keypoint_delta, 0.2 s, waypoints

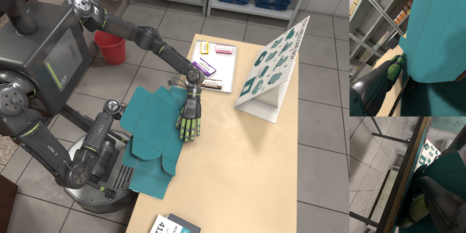R -61 949 544, 59 45 -66, 75 -2 66, 67, tips 13 -10 122, 15 101 125, 6 44 75, -10 40 66, -21 39 59. L 60 978 594, 2 97 -26, 19 25 95, 26, tips 50 -107 71, 27 -143 96, 5 -153 102, -17 -145 97, -40 -124 85. Base. Camera 1759, 0 83 55, 100 0 0

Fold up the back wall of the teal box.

R499510499507500508485507489t506501500i511490502m500500500r500500500l500499500 L486526498522502536509504500t520519513i500500500m500500500r500500500l500499499 B500500500
